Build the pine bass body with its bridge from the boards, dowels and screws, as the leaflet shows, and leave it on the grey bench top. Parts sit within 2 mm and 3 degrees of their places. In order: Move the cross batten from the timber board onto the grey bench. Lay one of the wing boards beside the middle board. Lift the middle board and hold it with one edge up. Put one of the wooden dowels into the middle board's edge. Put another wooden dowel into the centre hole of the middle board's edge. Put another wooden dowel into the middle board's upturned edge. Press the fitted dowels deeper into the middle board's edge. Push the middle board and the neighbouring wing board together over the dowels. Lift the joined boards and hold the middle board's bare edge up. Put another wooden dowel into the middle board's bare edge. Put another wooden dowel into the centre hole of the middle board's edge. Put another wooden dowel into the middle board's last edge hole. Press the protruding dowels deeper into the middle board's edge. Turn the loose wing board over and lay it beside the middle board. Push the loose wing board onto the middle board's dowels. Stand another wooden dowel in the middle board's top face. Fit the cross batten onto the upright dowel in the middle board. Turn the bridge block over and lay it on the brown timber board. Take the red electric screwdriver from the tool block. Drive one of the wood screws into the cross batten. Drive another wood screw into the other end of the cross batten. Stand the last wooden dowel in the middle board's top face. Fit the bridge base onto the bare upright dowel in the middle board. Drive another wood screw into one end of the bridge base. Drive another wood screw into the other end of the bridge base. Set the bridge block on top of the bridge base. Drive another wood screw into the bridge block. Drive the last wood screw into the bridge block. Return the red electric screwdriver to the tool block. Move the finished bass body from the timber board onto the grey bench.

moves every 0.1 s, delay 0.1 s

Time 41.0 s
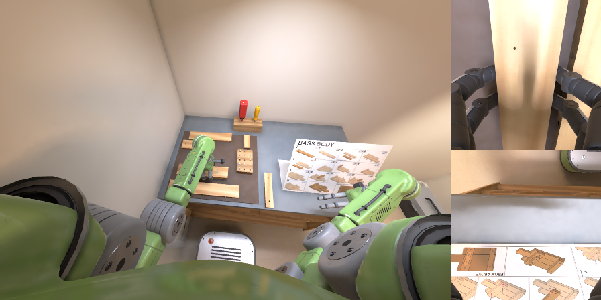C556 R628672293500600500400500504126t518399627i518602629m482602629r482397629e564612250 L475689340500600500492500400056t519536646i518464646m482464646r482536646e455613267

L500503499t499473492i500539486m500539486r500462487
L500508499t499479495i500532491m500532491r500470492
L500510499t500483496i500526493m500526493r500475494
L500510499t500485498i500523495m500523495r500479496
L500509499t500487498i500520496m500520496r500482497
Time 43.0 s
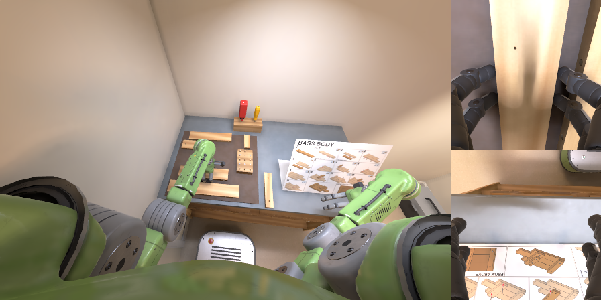C556 R628672293500600500400500504126t518425646i518576645m482576645r482423644e564612251 L475696340500600500492500400069t519543646i518458646m482458646r482543646e455615268

Rt500505500i500489501m500489501r500510501 Lr500504500
Rt500504500i500488500m500488500r500512500 Lm500500501
Rt500505500i500488500m500488500r500512500 Lm500501500
Rt500509500i500489500m500489500r500512500 Lm500502500
Rt500509500i500489500m500489500r500512500
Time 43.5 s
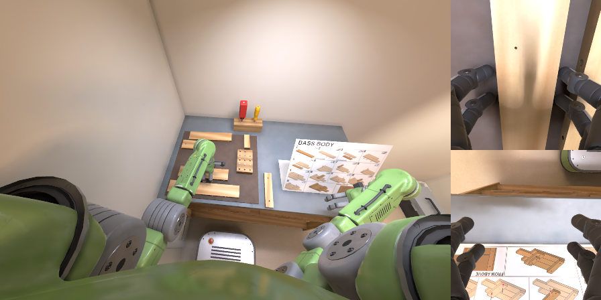C556 R628672293500600500400500504108t518434647i518558647m482558647r482441647e564612251 L475696340500600500492500400072t519544646i518456646m482454647r482545646e455615268

Rt500509500i500489500m500489500r500512500
Rt500508500i500495500m500495500r500505500
Rt500508500i500496500m500496500r500504500
Rt500509500 Lr500501501
Rt500502500i500491500m500491500r500509500
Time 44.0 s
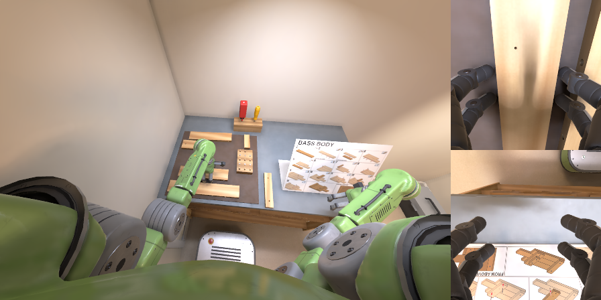C556 R628672293500600500400500504083t518449647i518547647m482547647r482453647e564612251 L475696340500600500492500400072t519544646i518456646m482455646r482545646e455615268

Rt500498500i500499500m500499500r500501500
Rt500502500 Lr500501500
Rt500504500 Lr500501500
L499498499
L499496499
